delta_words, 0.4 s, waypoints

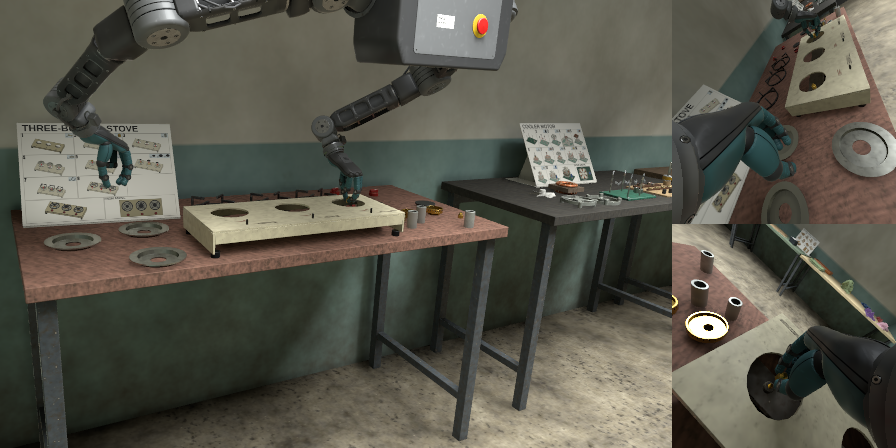R 64 401 1713, 0 100 0, 72 0 -69, 7, tips 16 36 124, 23 58 125, 5 58 125, -11 43 56. L -513 312 1361, 0 100 0, -47 0 -88, 27, tips 15 -26 125, 24 -68 125, 6 -68 125, -10 -40 66. Base. Camera 490, 2 27 96, 100 -6 0

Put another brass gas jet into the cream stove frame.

R down 2 near 1 ccw 1 close 7t501510497i499495498m500495498r500500500 L right 0 tipaway 0 close 1t500500500i500500500m500500500r500500500 B500500500
